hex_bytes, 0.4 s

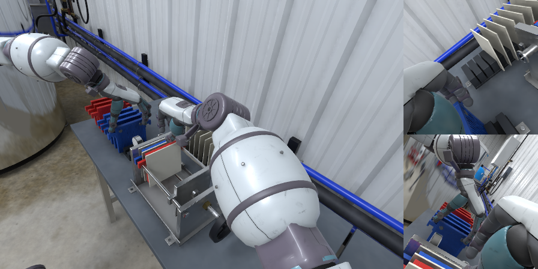R -73 396 534, -26 91 32, -58 -41 70, 4, tips 21 41 153, 24 75 154, 9 55 92. L -226 474 683, 0 100 0, -83 0 -56, 107, tips 21 10 153, 29 -109 155, 6 -126 154. Base. Camera 605, 5 59 80, 100 -9 0

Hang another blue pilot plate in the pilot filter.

3EC9B58999A57BE8E2F8980080080080080080080080080080180170C800800800398800800800800800800800800800800800800
